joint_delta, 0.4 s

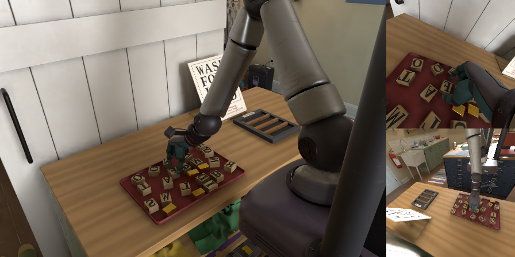R joints 15 45 23 122 18 -25 -10, 515 78 48, 4 24 -97, 99 -15 0, 29, tips 15 16 124, 15 77 125, 6 44 74, -10 40 66, -22 39 60. Torso joints 747. Base. Camera -162 501 636, 70 -52 -49, -62 -79 -3

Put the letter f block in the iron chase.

R501535499492486475502494t500505500i500496500m500500499r500500500l500500500 B500500500
